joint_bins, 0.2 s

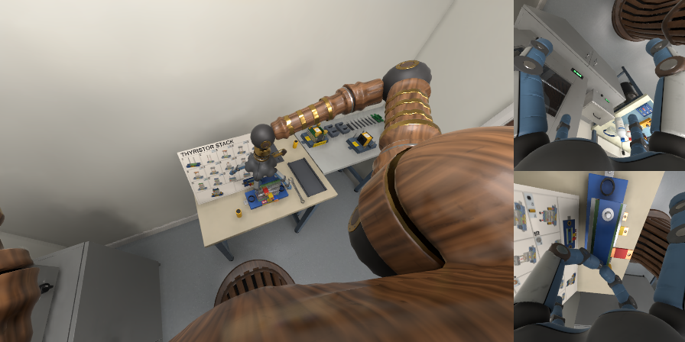R joints 53 93 -114 133 75 -70 -61, 484 -198 177, 1 1 -100, -79 61 0, 7, tips 0 -13 162, 136 0 165, 0 13 163, -138 0 164. L joints 7 110 60 144 -125 -90 -66, 128 526 514, 0 0 -100, 0 -100 0, 195, tips 0 110 179, 110 0 179, 0 -110 179, -110 0 179. Torso joints 483. Base. Head -22 55. Camera 103 -27 857, 53 -22 -82, -38 -93 0

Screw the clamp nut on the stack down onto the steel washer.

131 120 134 128 126 117 199 0 128 128 128 127 128 129 128 128 128 129 128 129 128 128 127 128 127 128 128 255 128 128 128 128 128 128 128 128 128 128 128 128 127 128 128 128 128 128
